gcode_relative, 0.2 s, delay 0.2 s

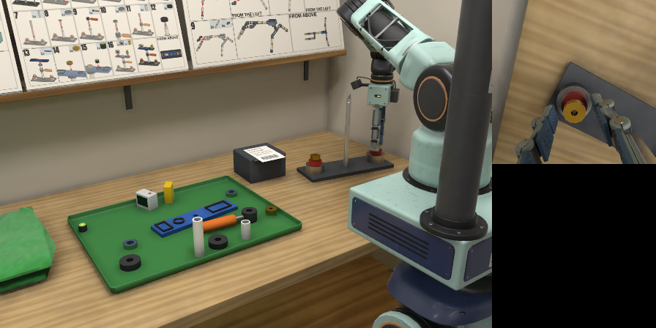R 545 -379 78, 1 0 -100, -55 84 -1, 50. Base. Camera -451 705 568, 79 -49 -36, -53 -85 -2

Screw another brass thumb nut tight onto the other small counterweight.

G91 G1 X-0.1 Y0.1 Z0.6 A0.0 B0.1 C22.2 S50.2
